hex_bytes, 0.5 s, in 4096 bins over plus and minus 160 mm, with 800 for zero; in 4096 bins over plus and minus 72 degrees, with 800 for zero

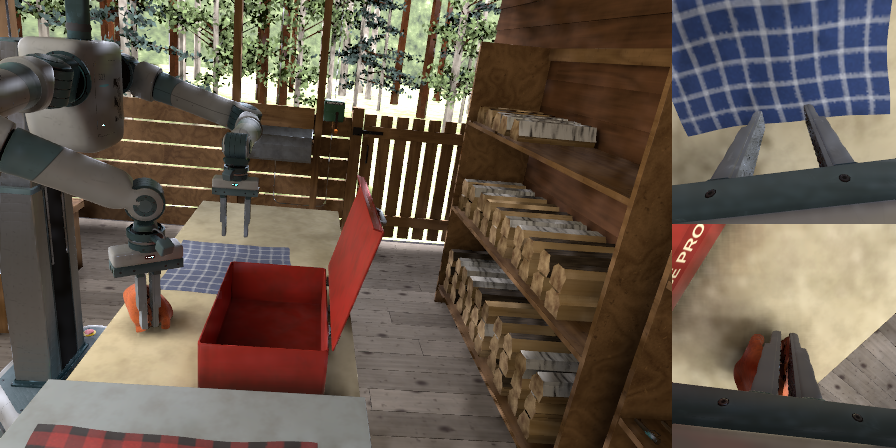R -330 553 879, 0 100 0, -83 0 -56, 9. L -251 534 1369, 0 100 0, -100 1 -6, 52. Base. Camera 1386, 3 33 94, 100 -9 0

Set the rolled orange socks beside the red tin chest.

80667288A7FA7FB8039127FA7FA7FF800800800978800800800
